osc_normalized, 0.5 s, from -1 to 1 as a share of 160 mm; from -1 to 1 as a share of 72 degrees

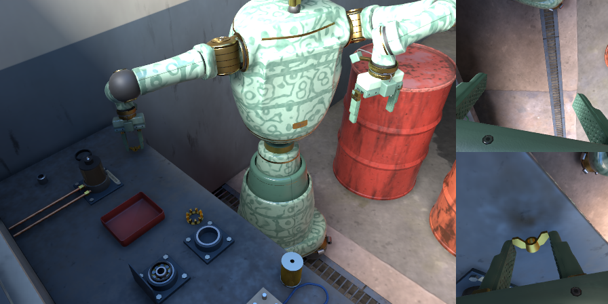R -103 -567 35, 28 -5 -96, 17 99 0, 44. L 406 55 328, 0 0 -100, 0 100 0, 110. Base. Camera 1077 -598 958, -71 24 -66, 37 93 -5

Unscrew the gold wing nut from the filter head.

[0.127, -0.061, -0.007, 0.045, 0.250, -0.002, 0.39, 0.000, 0.000, 0.000, 0.000, 0.000, 0.000, -1.00, 0.000, 0.000, 0.000]
